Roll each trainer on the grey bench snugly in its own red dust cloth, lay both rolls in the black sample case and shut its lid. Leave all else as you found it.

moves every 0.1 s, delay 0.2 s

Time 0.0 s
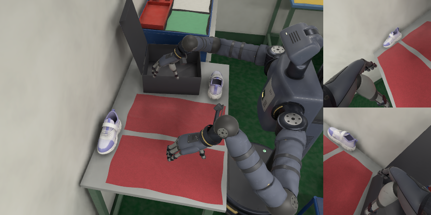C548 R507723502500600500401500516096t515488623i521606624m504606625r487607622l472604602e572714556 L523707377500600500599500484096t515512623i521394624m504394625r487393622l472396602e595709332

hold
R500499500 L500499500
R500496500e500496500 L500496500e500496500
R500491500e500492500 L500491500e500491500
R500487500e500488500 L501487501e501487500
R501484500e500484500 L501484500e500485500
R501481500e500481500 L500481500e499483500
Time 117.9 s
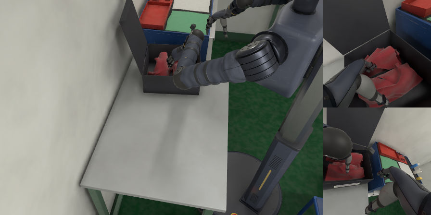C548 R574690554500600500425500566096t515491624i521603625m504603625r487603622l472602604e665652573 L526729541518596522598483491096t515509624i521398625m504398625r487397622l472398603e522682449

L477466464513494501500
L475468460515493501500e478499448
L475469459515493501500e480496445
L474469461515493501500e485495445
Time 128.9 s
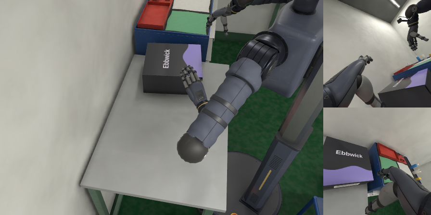C548 R574690554500600500425500566096t515491624i521603625m504603625r487603622l472602604e664652573 L535709472471543586526590464096t515537606i521370607m504369608r487369604l470376585e524671360

hold
hold
hold
hold
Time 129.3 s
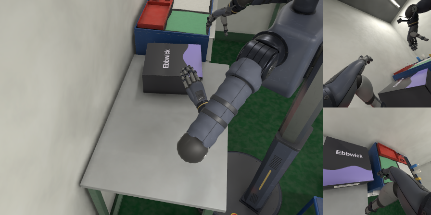C548 R574690554500600500425500566096t515491624i521603625m504603625r487603622l472602604e664652573 L535709472471542586526590464096t515537606i521370607m504369608r487369604l469375583e524671360

hold
hold
hold
hold
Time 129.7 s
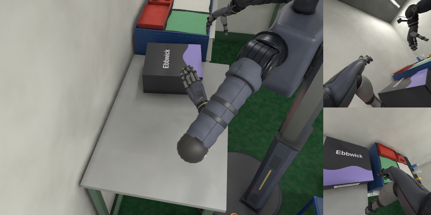C548 R573690554500600500425500566096t515491624i521603625m504603625r487603622l472602604e664652573 L535709472471542586526590464096t515537606i521370607m504369608r487369604l469375583e524671360

done
